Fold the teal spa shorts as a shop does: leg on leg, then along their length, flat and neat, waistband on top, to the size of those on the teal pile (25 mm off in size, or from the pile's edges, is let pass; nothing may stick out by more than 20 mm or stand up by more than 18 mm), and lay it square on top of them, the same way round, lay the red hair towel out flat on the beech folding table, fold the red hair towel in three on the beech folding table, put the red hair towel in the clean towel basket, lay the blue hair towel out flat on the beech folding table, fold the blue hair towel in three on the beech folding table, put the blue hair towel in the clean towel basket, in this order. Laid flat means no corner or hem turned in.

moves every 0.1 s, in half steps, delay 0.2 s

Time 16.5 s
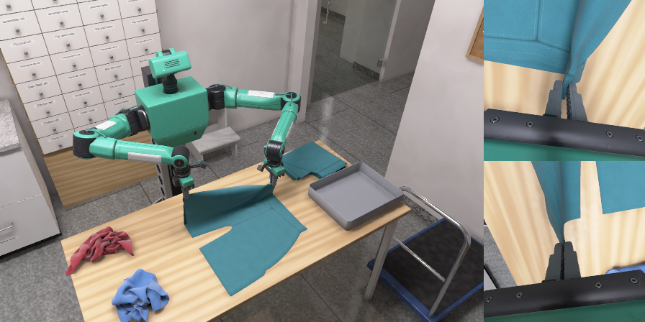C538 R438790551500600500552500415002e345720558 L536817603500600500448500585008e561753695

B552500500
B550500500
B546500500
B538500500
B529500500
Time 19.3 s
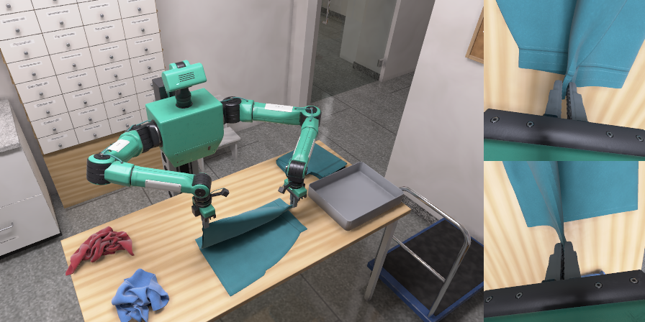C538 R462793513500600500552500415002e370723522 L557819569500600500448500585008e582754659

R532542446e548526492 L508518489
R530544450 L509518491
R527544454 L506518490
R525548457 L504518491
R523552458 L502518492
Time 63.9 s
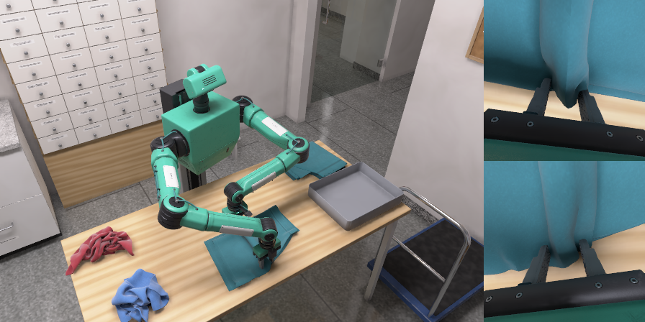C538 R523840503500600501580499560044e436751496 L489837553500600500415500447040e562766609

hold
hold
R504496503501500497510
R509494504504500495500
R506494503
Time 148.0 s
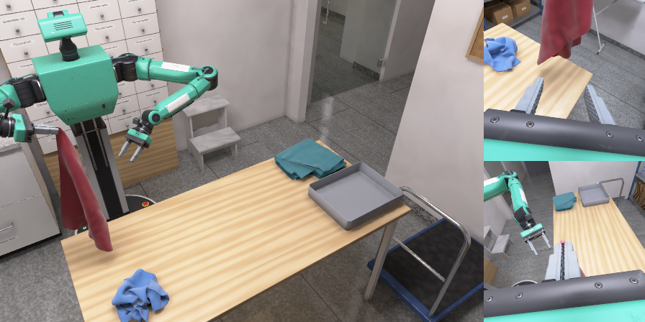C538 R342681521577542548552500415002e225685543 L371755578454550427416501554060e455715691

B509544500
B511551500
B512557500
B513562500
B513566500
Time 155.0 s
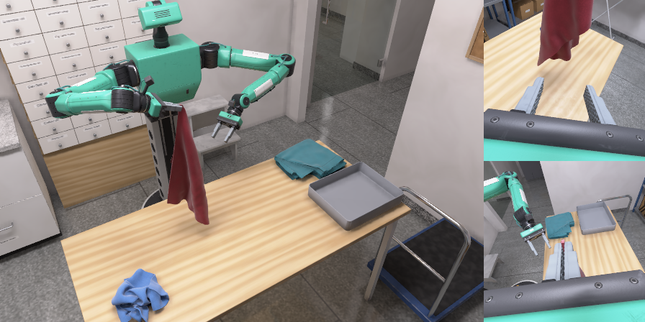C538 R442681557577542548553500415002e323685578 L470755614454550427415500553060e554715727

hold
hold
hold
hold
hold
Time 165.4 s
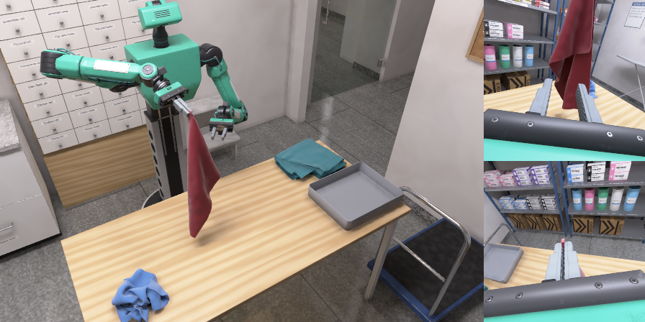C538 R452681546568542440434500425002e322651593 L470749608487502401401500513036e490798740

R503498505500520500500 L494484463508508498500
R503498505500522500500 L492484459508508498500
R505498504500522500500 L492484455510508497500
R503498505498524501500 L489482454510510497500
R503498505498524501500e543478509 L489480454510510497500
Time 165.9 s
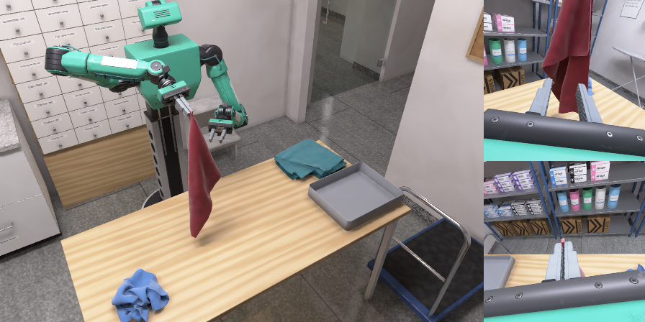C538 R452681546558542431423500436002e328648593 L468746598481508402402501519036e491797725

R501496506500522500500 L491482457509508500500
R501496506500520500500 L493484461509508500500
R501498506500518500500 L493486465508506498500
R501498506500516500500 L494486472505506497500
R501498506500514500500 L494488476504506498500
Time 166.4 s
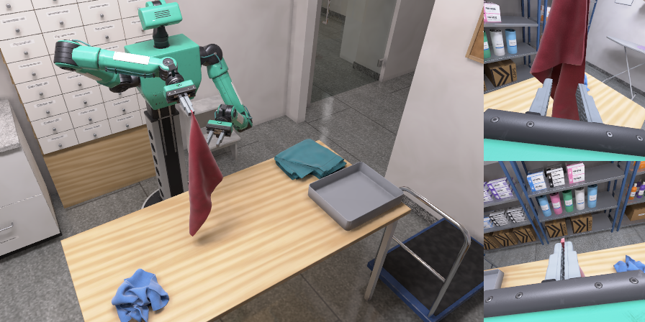C538 R453681547543542420412500452002e337643595 L465742585473517405404500527036e497790708

R500498504499512498500 L496490480504504500500
R500498504499508498500 L494492485504502500500
R499498503500504500500 L496494493
hold
hold
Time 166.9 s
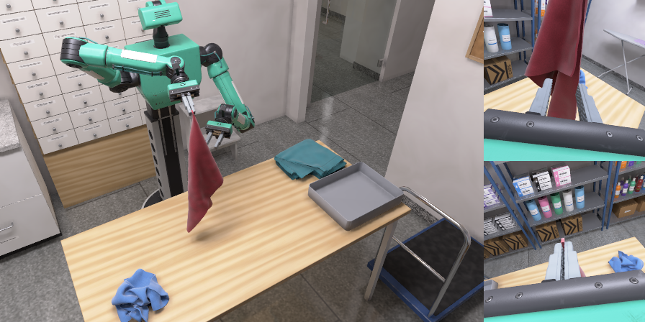C538 R454681547534542416407500463002e343641596 L464739578470522407405500531036e499785699

hold
hold
hold
L502498504
hold
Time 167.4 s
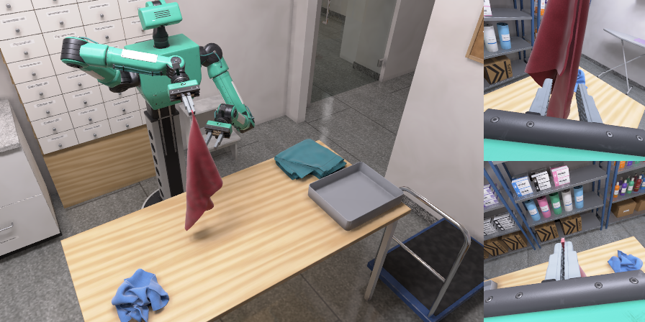C538 R454681547534542416407500463002e343641596 L464739578470522407405500531036e500785699

hold
hold
hold
hold
hold
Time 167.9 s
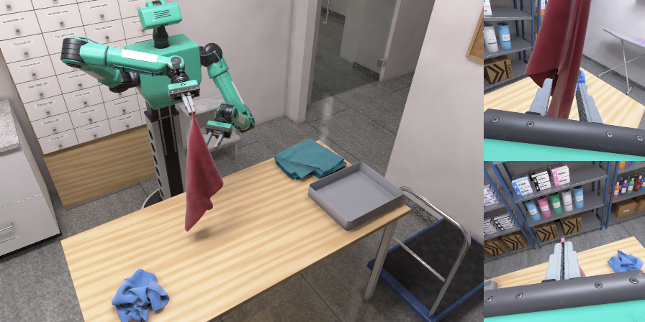C538 R454681547534542416407500463002e343641596 L464739578470522407405500531036e500785699

hold
hold
hold
hold
hold
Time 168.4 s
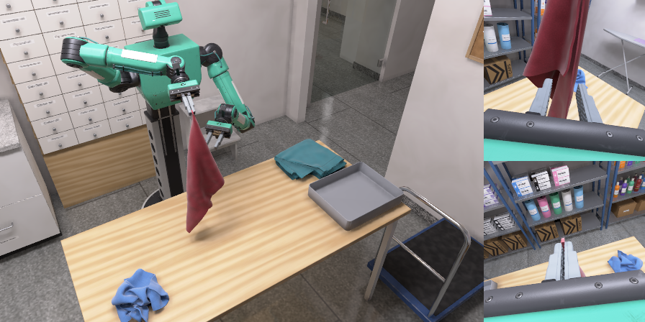C538 R454681547534542416407500463002e343641596 L464739578470522407405500531036e500785699

hold
hold
hold
hold
hold
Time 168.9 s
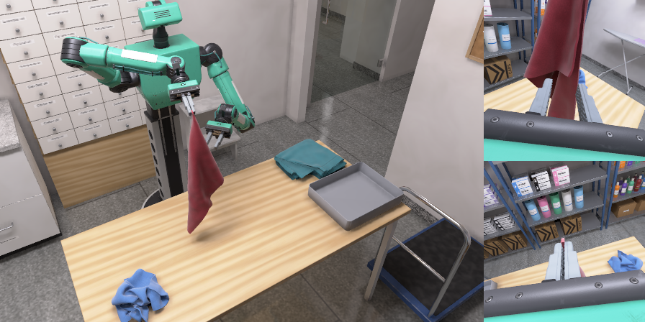C538 R454681547534542416407500463002e343641596 L464739578470522407405500531036e500785699

hold
hold
hold
hold
hold
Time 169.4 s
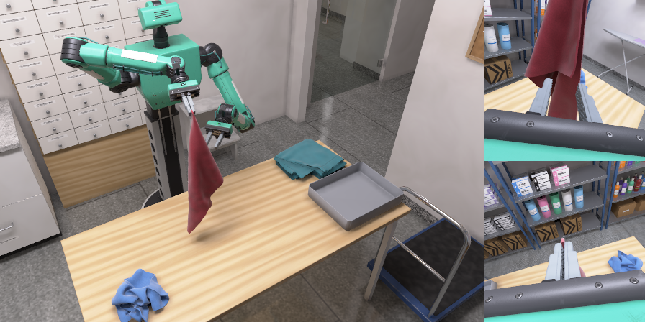C538 R454681547534542416407500463002e343641596 L464739578470522407405500531036e500785699

hold
hold
hold
hold
hold
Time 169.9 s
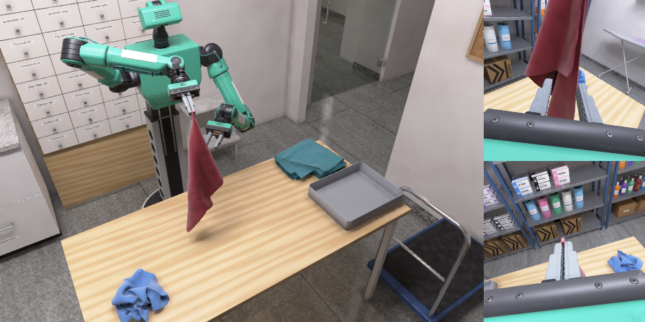C538 R454681547534542416407500463002e343641596 L464739578470522407405500531036e500785699

hold
hold
hold
hold
hold
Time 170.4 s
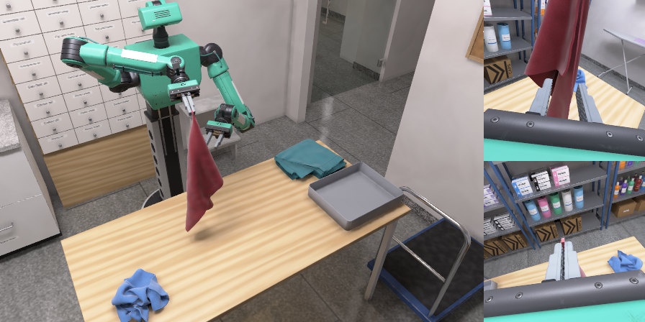C538 R454681547534542416407500463002e343641596 L464739578470522407405500531036e500785699

hold
hold
hold
L500498496500502500492
L500500491
L501502486
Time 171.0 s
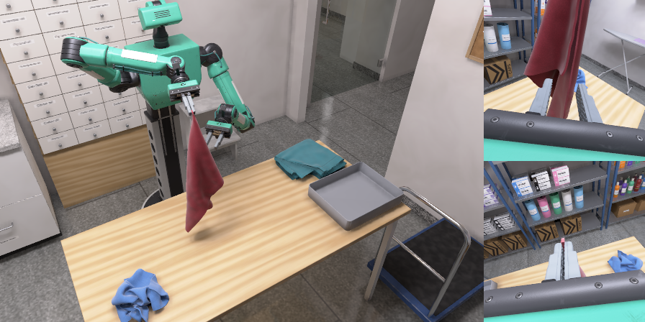C538 R454681547534542416407500463002e343641596 L464739578470522407405500531036e500785699

L499502482
L498502476
L497504472
L494504472
L492504472
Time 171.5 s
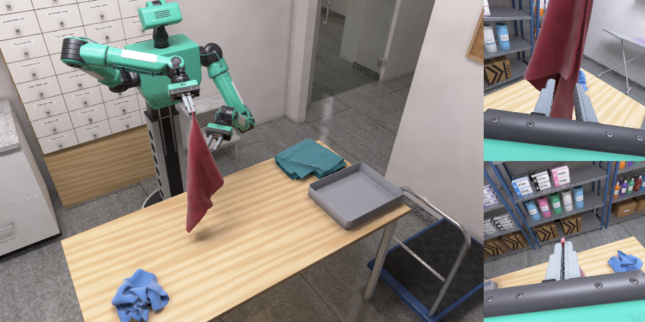C538 R454681547534542416407500463002e343641596 L464740574469522408405500532028e499784696

L490504473
L489506474
L493506474
L497504472
L498502476
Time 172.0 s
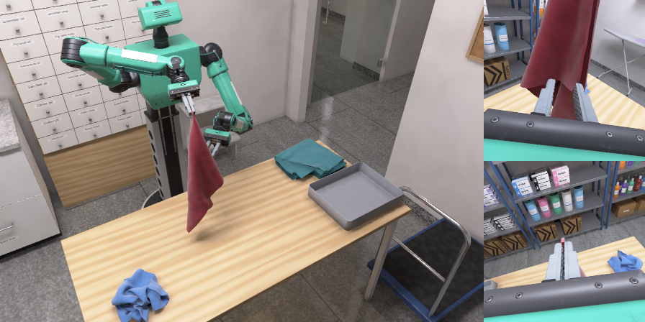C538 R454681547534542416407500463002e343641596 L462742565469523408405500532028e497782691

L499502480
L500502484
L501500488
hold
hold
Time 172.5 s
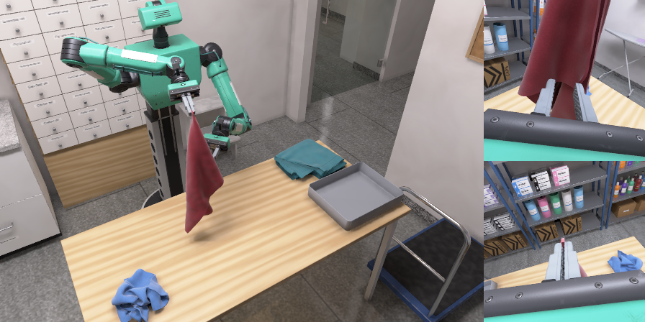C538 R454681547534542416407500463002e343641596 L462743558469522408405500532028e495780686

hold
hold
hold
hold
hold
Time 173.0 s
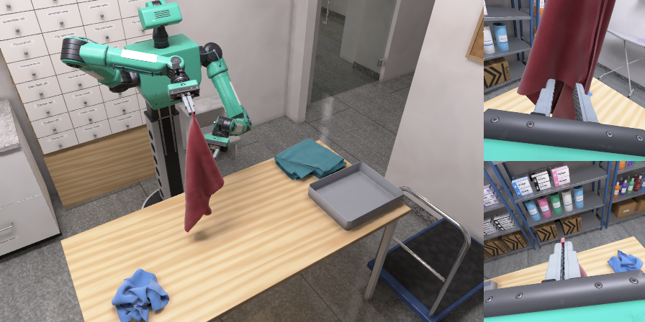C538 R454681547534542416407500463002e343641596 L462743557469522408405500532028e495780686

L500498509
L500496516
L500494525
L500492530
L500492534
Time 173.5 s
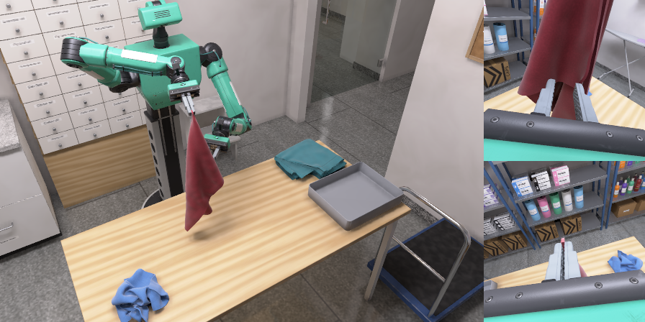C538 R454681547534542416407500463002e343641596 L462743558469522408405500532028e495780687

L502494533
L501494527
L499494519
L499496512
L498498505
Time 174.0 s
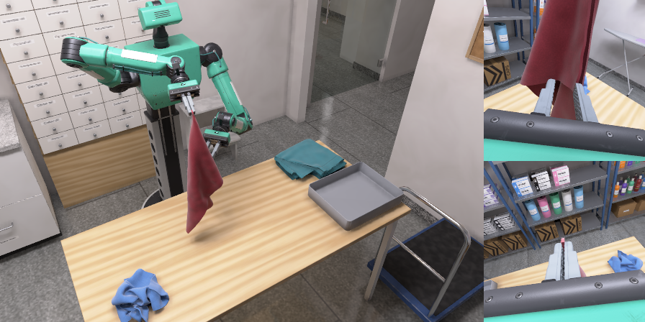C538 R454681547534542416407500463002e343641596 L462742566469522408405500532028e497783691

hold
hold
hold
hold
hold
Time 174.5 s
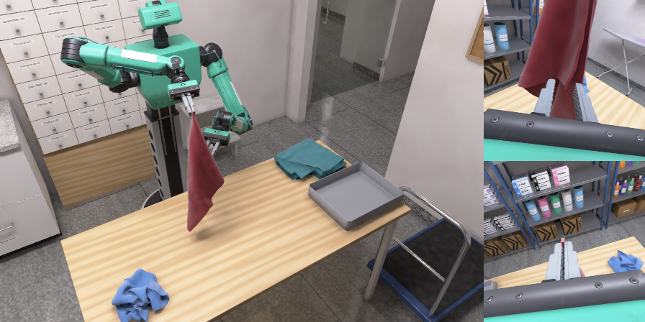C538 R454681547534542416407500463002e343641596 L462742567469522408405500532028e497783692

hold
hold
hold
hold
hold
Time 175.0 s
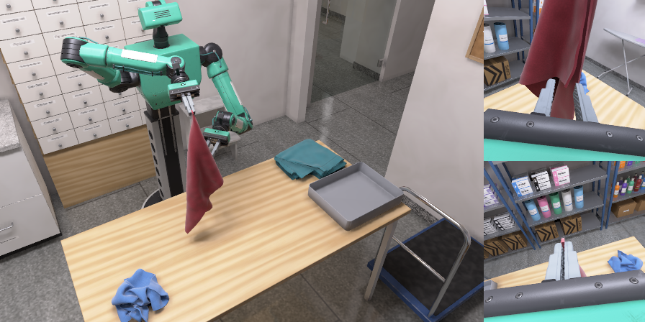C538 R454681547534542416407500463002e343641596 L462742567469522408405500532028e497783692

hold
hold
hold
hold
hold
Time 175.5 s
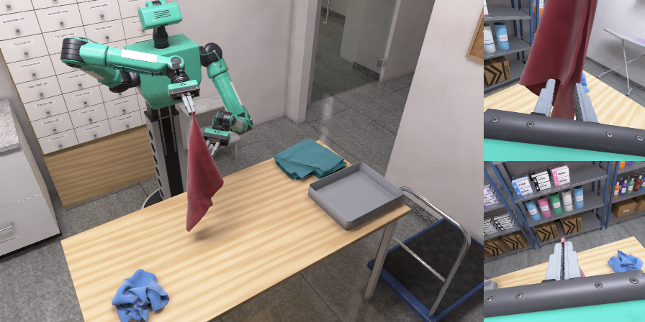C538 R454681547534542416407500463002e343641596 L462742567469522408405500532028e497783692

hold
hold
hold
hold
hold
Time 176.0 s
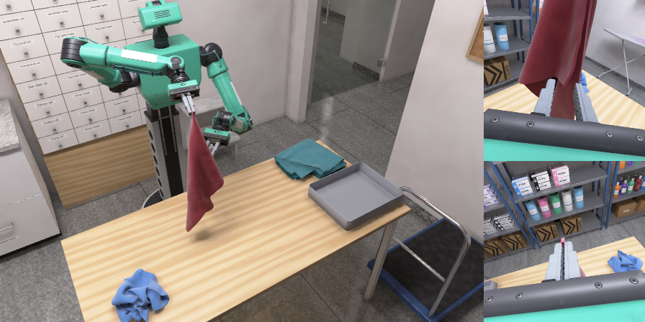C538 R454681547534542416407500463002e343641596 L462742567469522408405500532028e497783692

hold
hold
hold
hold
hold
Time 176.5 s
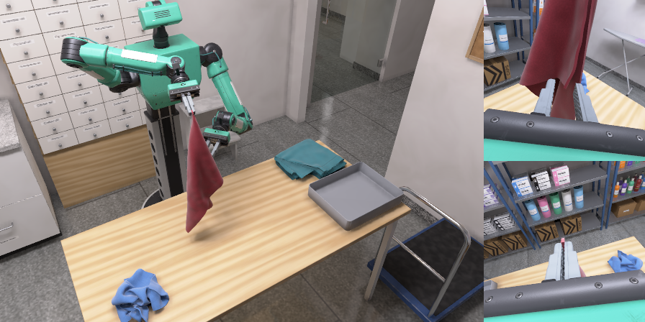C538 R454681547534542416407500463002e343641596 L462742567469522408405500532028e497783692

hold
hold
hold
hold
hold
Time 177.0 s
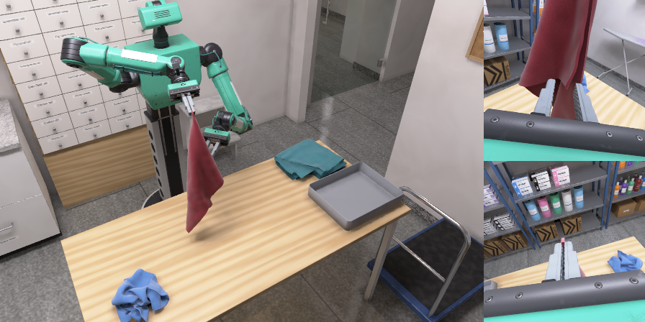C538 R454681547534542416407500463002e343641596 L462742567469522408405500532028e497783692

hold
hold
hold
hold
hold
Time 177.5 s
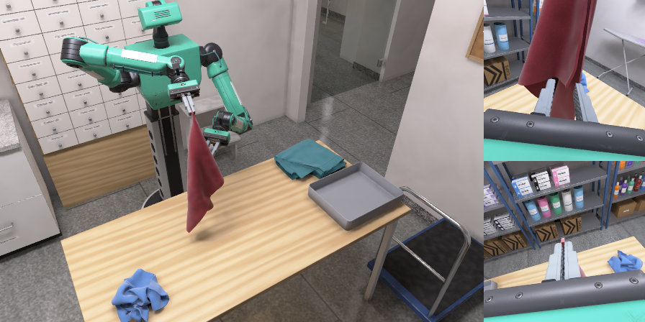C538 R454681547534542416407500463002e343641596 L462742567469522408405500532028e497783692

hold
hold
hold
hold
hold
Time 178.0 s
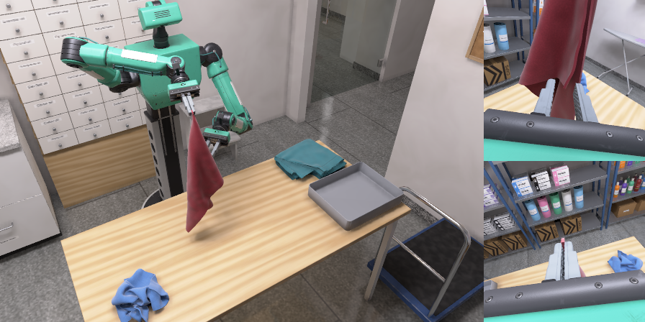C538 R454681547534542416407500463002e343641596 L462742567469522408405500532028e497783692

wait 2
L499498498
L499500494
L496502488
L494502485
L493502483
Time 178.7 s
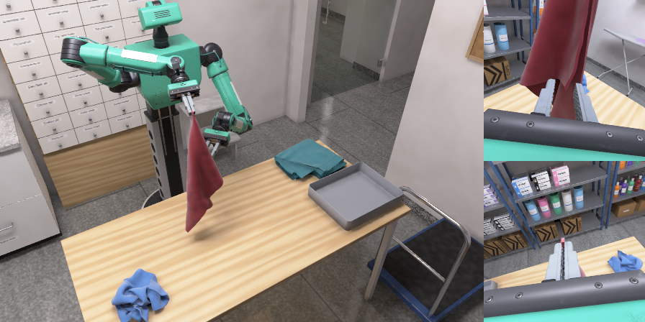C538 R454681547534542416407500463002e343641596 L462742566469523408405500532028e496783691

L493502483
L495502482
L495500482
L495500487
L495500491
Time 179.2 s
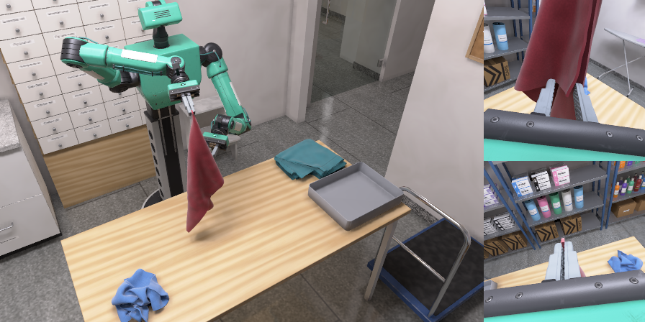C538 R454681547534542416407500463002e343641596 L460743560469523408405500532028e495781688

hold
hold
hold
hold
hold
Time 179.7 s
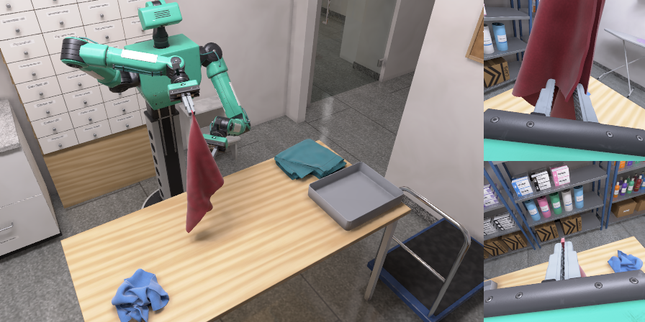C538 R454681547534542416407500463002e343641596 L459743558469522408405500532028e494781686

hold
hold
hold
hold
hold
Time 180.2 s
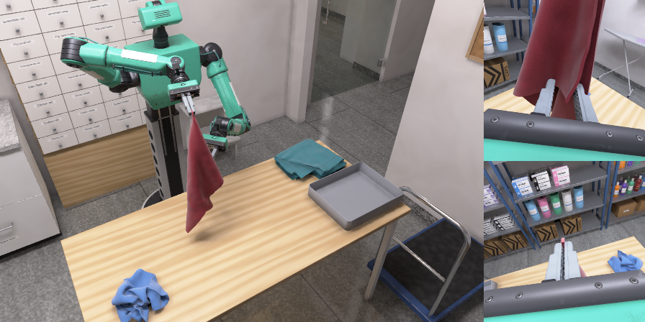C538 R454681547534542416407500463002e343641596 L459743558469522408405500532028e494781686

hold
hold
hold
hold
hold
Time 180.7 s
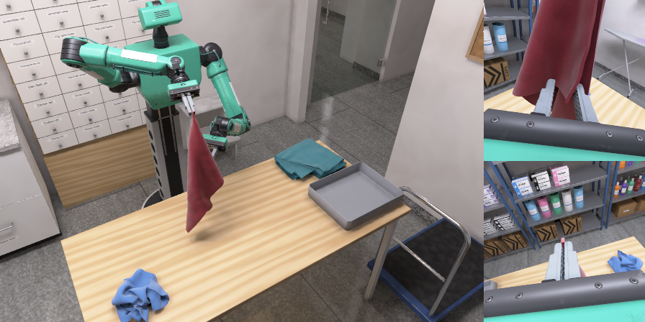C538 R454681547534542416407500463002e343641596 L459743558469522408405500532028e494781686

hold
hold
hold
hold
hold
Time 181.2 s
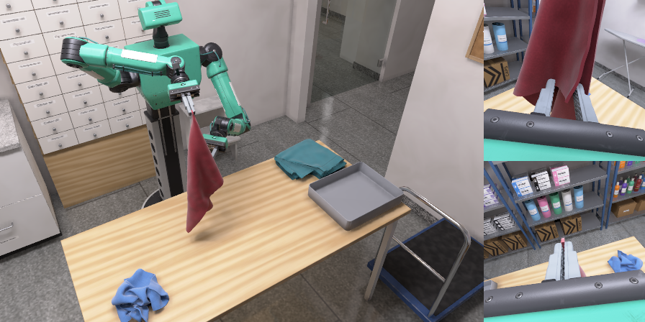C538 R454681547534542416407500463002e343641596 L459743558469522408405500532028e494781686

hold
hold
hold
hold
hold
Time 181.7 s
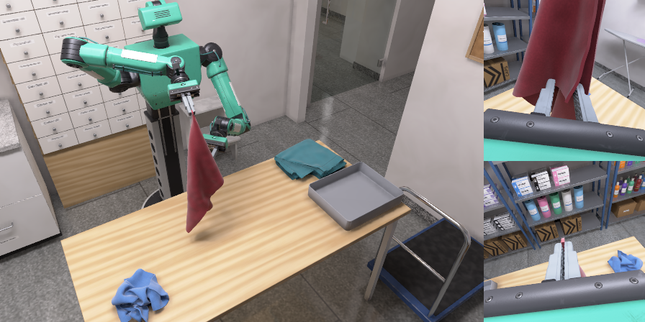C538 R454681547534542416407500463002e343641596 L459743558469522408405500532028e494781686

hold
L499498503500498500472
hold
hold
hold
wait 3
